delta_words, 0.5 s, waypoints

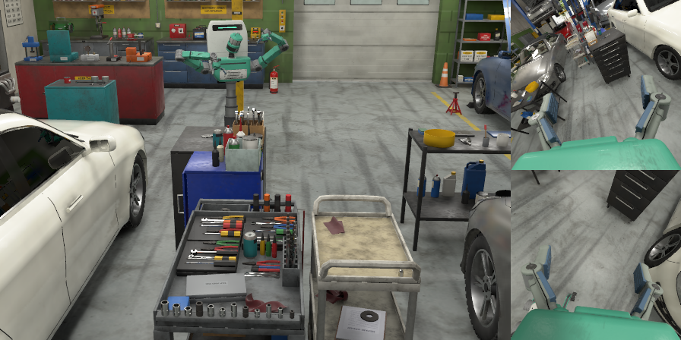R -353 966 5552, 30 68 -67, -91 0 -42, 116. L 85 658 5612, -11 26 -96, -97 19 16, 116. Base. Camera 1643, 0 33 94, 100 0 0

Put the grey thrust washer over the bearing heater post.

R left 1 up 1 away 1 tipaway 0 L left 1 up 1 away 2 tipaway 0 B513501501
